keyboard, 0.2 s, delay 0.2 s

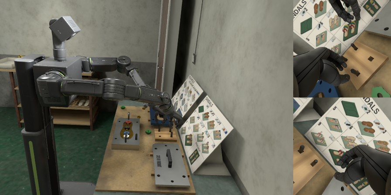R 193 585 1079, -2 100 -1, 98 2 17, 17, tips 12 24 104, 20 54 105, 5 54 105, -9 34 55, -18 33 50. L 120 626 1204, 0 100 0, -99 0 16, 17, tips 13 -25 105, 20 -54 106, 5 -54 106, -8 -34 56, -18 -33 50. Base. Camera 714, 2 36 93, 100 -6 0

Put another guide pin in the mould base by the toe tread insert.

L> f15 s1 x1 thumb 0 -2 0 index 0 2 0 middle 0 1 0
